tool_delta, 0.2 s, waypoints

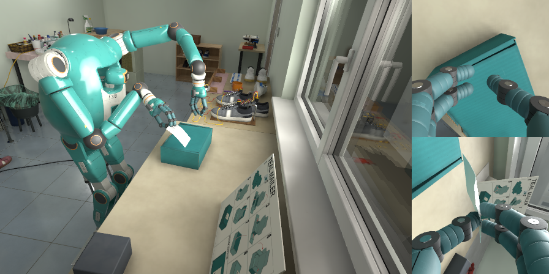R -120 510 984, 68 44 -59, 46 -88 -12, 0, tips 0 -7 145, 12 6 146, -12 6 146. L 0 547 1213, 8 99 -6, 72 -10 -69, 14, tips 0 16 145, 12 -15 146, -12 -15 146. Base. Camera 1476, 3 49 87, 100 -6 0

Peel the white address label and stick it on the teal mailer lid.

R551505484503499498500t500510495i500491496m500490496 L500500500t500499500i500500501m500500501
